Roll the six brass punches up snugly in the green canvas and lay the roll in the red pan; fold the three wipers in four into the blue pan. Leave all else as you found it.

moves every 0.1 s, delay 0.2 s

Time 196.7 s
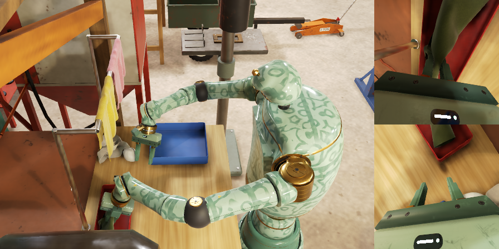C541 R454780517483587453406500534050e517744591 L427792456463593500593537499016e507726417

L498498500
L498498501
L497498501
L496498500
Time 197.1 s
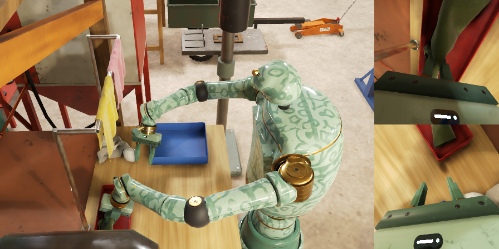C541 R454780517483587454406500534050e517744591 L426794456463593500593537499016e507728419

L496498500
L496499500
L496500500500500500500
L496500500
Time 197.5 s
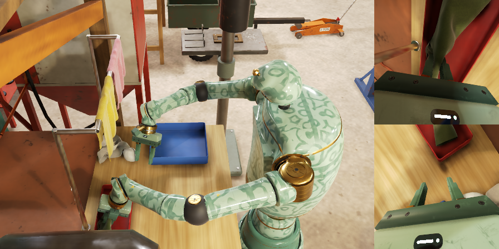C541 R454780517483587454406500534050e517744591 L424795456463593501593537499016e507729422

hold
hold
hold
L500499499
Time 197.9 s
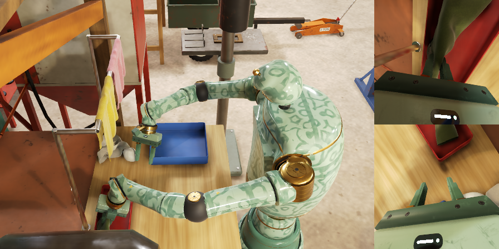C541 R454780517483587453406500534050e517744591 L423795456464593501593536499016e506729424

L499501499499500500510
L500500500
L502499500
L502494499500499500494
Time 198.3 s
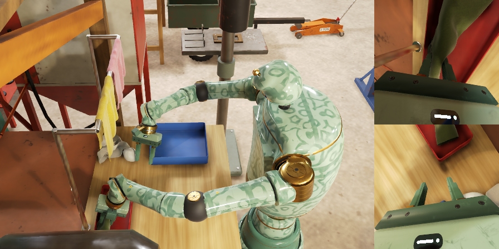C541 R454780517483587453406500534050e517744591 L423795456464593500593536499027e506729424

hold
hold
L500503500500500500505
L501503500
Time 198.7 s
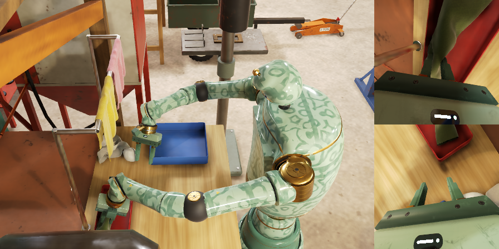C541 R454780517483587453406500534050e517744591 L423794456464593500593536500021e506728424

hold
hold
L501499500500500500504
hold
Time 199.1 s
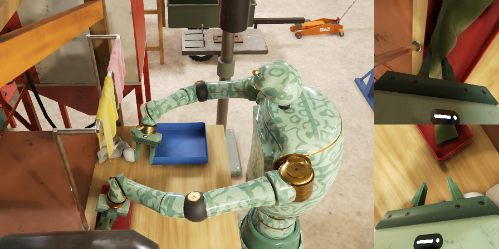C541 R454780517483587453406500534050e517744591 L423795456464593500593536500030e506729424

L501499500500500500504
L502499500
L502498500
L502496500
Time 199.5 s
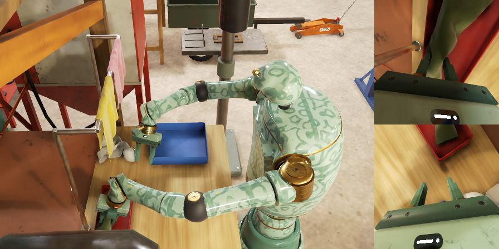C541 R454780517483587453406500534050e517744591 L423794456465593500593535500034e506729423

L503494500500500500503
L504490500
L504487500
L505486500
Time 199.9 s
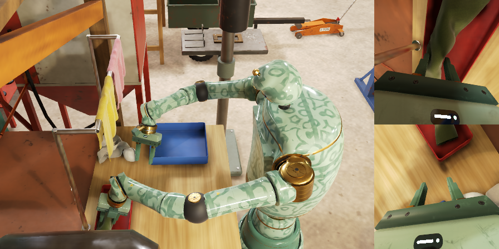C541 R454780517483587453406500534050e517744591 L424792456464593500593536500037e506727421

L505486501500500500503e502488492
L505485500
L506486500500500500508
L507488501500501502500
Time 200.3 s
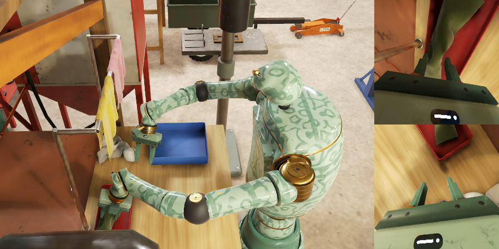C541 R454780517483587453406500534050e517744591 L426786456464593500593536500040e507723418

L507489501500500503507
L507489503500500503500
L508490505500500504507
L510491507500500504500
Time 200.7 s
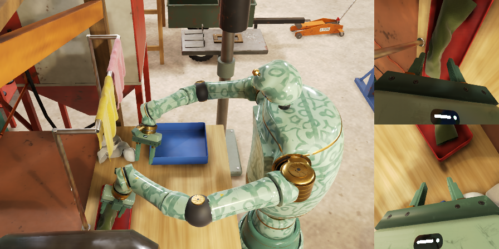C541 R454779517483587453406500534050e517744591 L429781457460592500592540499055e508720413

L511490507501500503508
L511490508500500504500
L510492507500500504500
L507495505
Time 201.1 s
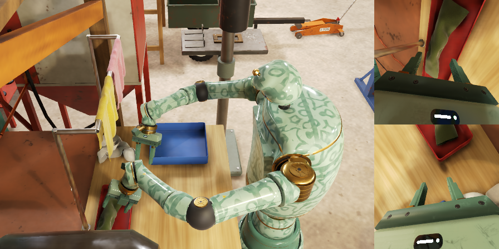C541 R454779517483587453406500534050e517744591 L434777460454589500589546500070e509717409

hold
hold
hold
hold
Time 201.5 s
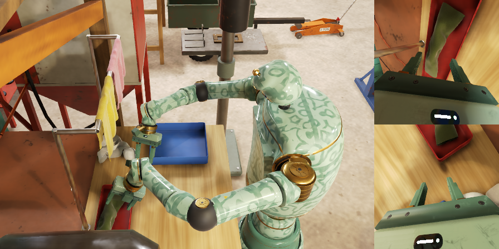C541 R454780517483587453406500534050e517744591 L435776461453588500588547500070e510716408

hold
hold
L500500500
hold
L501500500
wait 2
B500496500
B500485500
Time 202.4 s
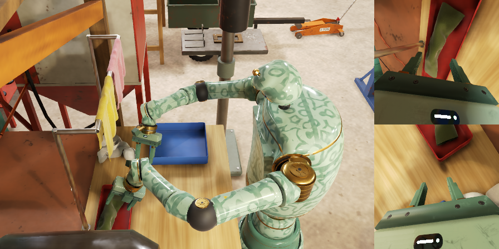C541 R454779517483587453406500534050e517744591 L435776461453588500588547500070e510716408

B500472500
B500462500
R500499503499500500500 B500458500
B500460500
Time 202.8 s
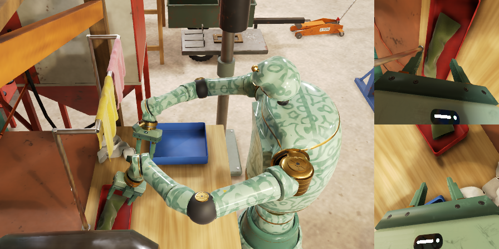C541 R454779529483587454406500535050e517744602 L435776472453588501588547500070e510716419

B500468500
B500481500
hold
hold
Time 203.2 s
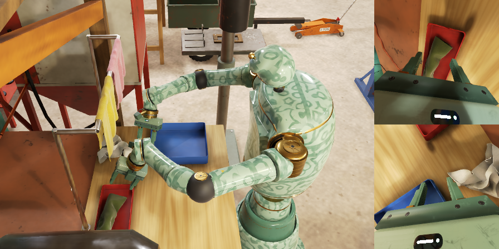C541 R454779543483586453406500534050e517744616 L435776487453588500588547500070e510716433

R501500498
hold
hold
hold
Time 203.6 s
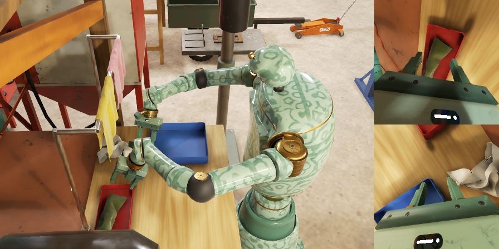C541 R454780542483587453406500535050e517744616 L435776486453588500588547500070e510716433

hold
hold
hold
R504496499504499505500 L513496496500500503496
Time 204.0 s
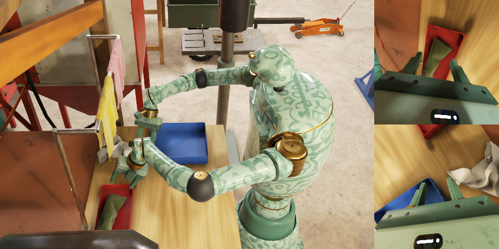C541 R454780542483587453406500535050e517744616 L435776486453588500588547500070e510716433

R507493497507497510500 L525492492500500507492
R509490496508496512500 L529490490500500508500
R509490496509497511500 L528489491500500507496
R507489496509497511500 L525488492500500507500
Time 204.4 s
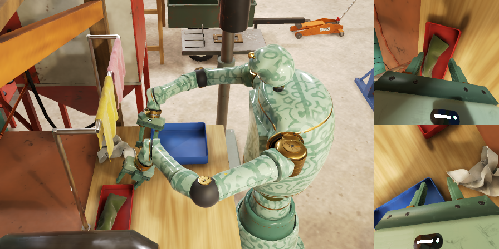C541 R457777541474588460406486531050e517743618 L444773483446584500584554500062e514715424

R506488495509497511500 L523488492500500507496
R507486494509497511500 L520486491500500508500
R506485493508497512500 L517485491499500508496
R505485493508497512500 L513484492499500507500
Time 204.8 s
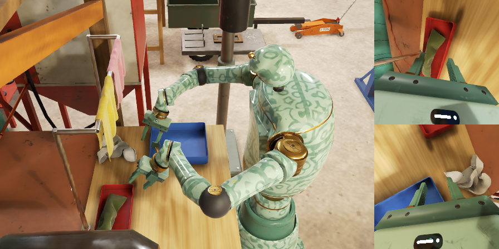C541 R460772539460587471409466523050e516740617 L454768479436577501577564500054e521713414

R503484493509497511500 L508484492500500507500
R502484492509496511500 L505483492500500508500
R501482491509497511500 L503480492500500509500
R501481490507499511500 L502477492500500509500
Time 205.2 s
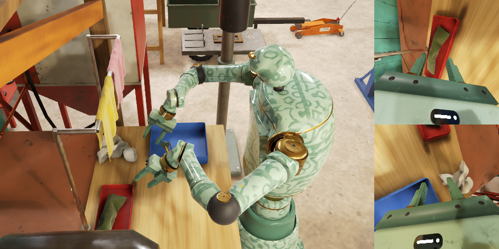C541 R461765536446582480416448513050e513736614 L458761475428569501569572500050e526712409

R500480488505501511497 L501476491500500510497
R500479487504502511497 L501475492500500510500e511492491
R500477485503502511500 L501473492500500509500e510492493
R500475483503501511500 L501471492500499509500
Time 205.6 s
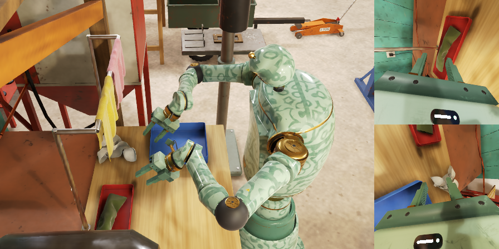C541 R461755530432572488427432508047e510732608 L458748471417556501556583500047e531710404

R500473482504501511500 L501470492499500510500
R499472483504502511500 L500470493499500510500
R499471483504502512500 L500471493500500509497
R499471485504502512500 L500472495500500509500
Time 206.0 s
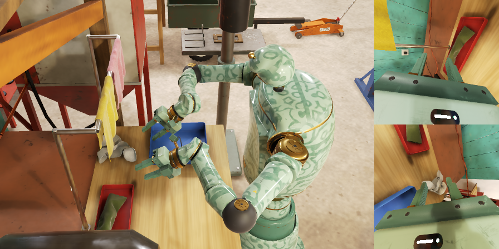C541 R461745523422562493438422505047e506726598 L458737468411545500545589499047e535708401

R500470486504502511497 L500472495500500509500
R500470489503501511500 L499473496500500507500
R499469491503501511500 L498474496500500505500
R498469493502501510500 L498475497500500503500
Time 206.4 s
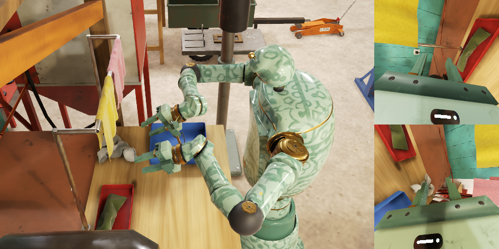C541 R460730517411546499454411501044e505719589 L458724465406533501533594500045e538707399

R496468494501501508500e500493493 L497475497500500503500e504489500
R494466495500500508500e501483493 L496475497500500503500
R492466496500500508500e501480497 L495475498500500503500
R491465498500500508500 L494476498500500503500
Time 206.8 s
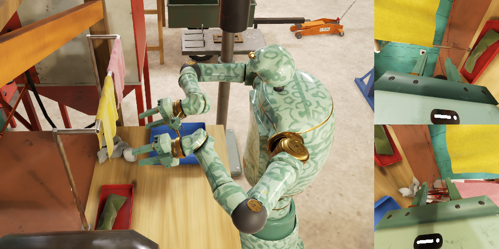C541 R458718514406535500465406500044e505713585 L456714464404529501529596500044e540703398

R490467498500500507500 L494476498500500503500
R494480499500500504500 L497485499
hold
hold
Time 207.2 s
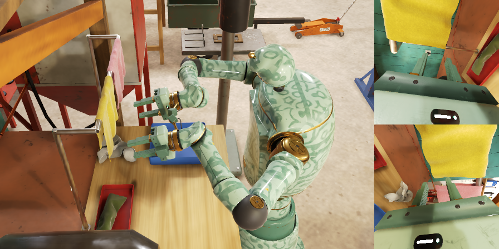C541 R454705513404526501474404500044e505707584 L454705463403526501526597500044e540700399

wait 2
R501499500
R500501501500500504500 L499502500500500503500
R497504501500500510500 L496505501500500509500
R495507501500500513503 L495507502500500514503
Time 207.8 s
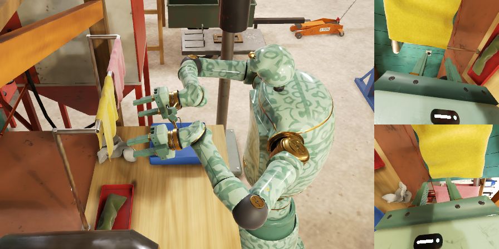C541 R454705513403524501476403500044e505707584 L454705463403524501524597500044e540701399

R495507501499500514500 L495508502500500515500
R495506502499500515500 L495508501500500515500
R496507502500500515500 L496508502499500515500
R496507502500499515500 L496508502499500515500
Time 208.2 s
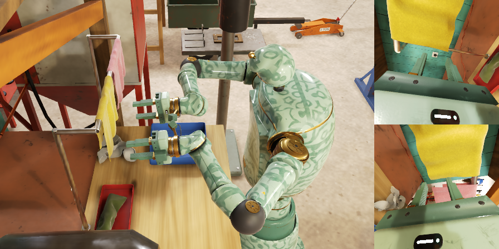C541 R452708514400506501494400501047e505712586 L452708464400506500506600500047e538709398

R496507501500499515500 L496508502500500515500
R496507501500500515503 L496508502500500515503e493515504
R497507501500500514500e500506497 L496508501500500515500e492514505
R497506502500500515500e500506497 L497508501500500515500
